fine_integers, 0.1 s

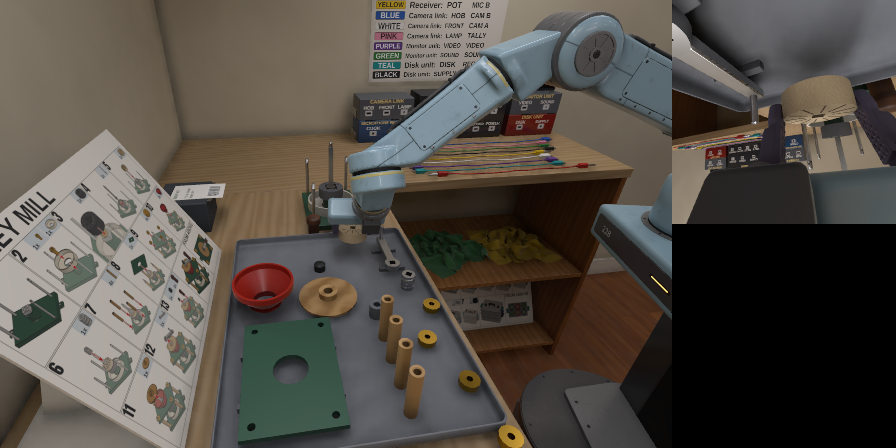R 706 50 55, 5 -52 -85, 100 9 0, 57. Camera 710 713 451, 8 -86 -50, -100 -9 0
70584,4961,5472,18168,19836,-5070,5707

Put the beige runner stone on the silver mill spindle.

70911,3971,9439,18172,19825,-5064,5428
